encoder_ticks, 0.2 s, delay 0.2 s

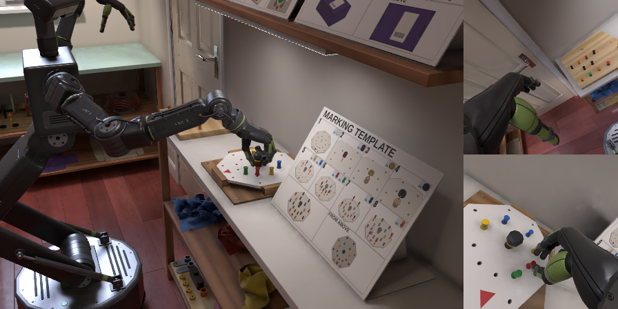R joints 59 73 -35 64 75 -67 -8, 524 -618 81, 7 -2 -100, 99 -15 8, 16, tips 15 32 124, 24 62 125, 6 63 125, -10 40 65, -22 39 59. L joints 146 51 -79 119 114 -106 73, 287 175 343, 0 0 -100, -100 0 0, 96, tips 15 12 123, 21 -106 124, 4 -106 125, -13 -107 122, -28 -104 102. Torso joints 326. Base. Camera -25 -1737 685, 35 84 -42, 92 -38 0
2716,2873,1655,2781,2899,1284,1959,16,15,32,124,24,62,125,6,63,125,-10,40,65,-22,39,59,3715,2625,1150,3399,3348,839,2876,96,15,12,123,21,-106,124,4,-106,125,-13,-107,122,-28,-104,102,326,0,0,2048

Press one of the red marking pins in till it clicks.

2738,2883,1614,2781,2917,1296,1961,9,15,35,124,24,57,125,6,59,125,-10,40,65,-21,39,59,3716,2623,1150,3395,3348,838,2875,96,15,12,123,21,-106,124,4,-106,125,-13,-107,122,-28,-104,102,325,0,0,2048
